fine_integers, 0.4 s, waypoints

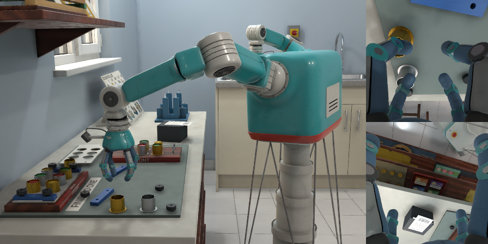R 280 -265 257, 0 0 -100, 0 100 0, 126, tips 0 -73 123, 72 0 123, 0 72 123, -72 0 123. L 276 689 93, 0 -1 -100, 96 -27 1, 50, tips 0 32 123, 32 0 123, 0 -32 123, -32 0 123. Base. Camera -459 1517 457, 53 -83 -20, -85 -53 -2
28017,-26526,25706,5,-31400,-5,12610,0,-7255,12322,7236,0,12328,0,7236,12328,-7237,0,12328,27552,68941,9297,24969,18915,-39,4989,0,3165,12281,3195,0,12299,0,-3164,12254,-3155,0,12256,0,0,0

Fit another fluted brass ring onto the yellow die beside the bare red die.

28042,-26530,25707,1,-31408,-2,12610,0,-7253,12323,7235,0,12329,0,7235,12329,-7235,0,12329,25170,73046,8190,25019,18922,-24,5003,0,3174,12279,3210,0,12294,0,-3175,12248,-3126,0,12250,-2,0,0
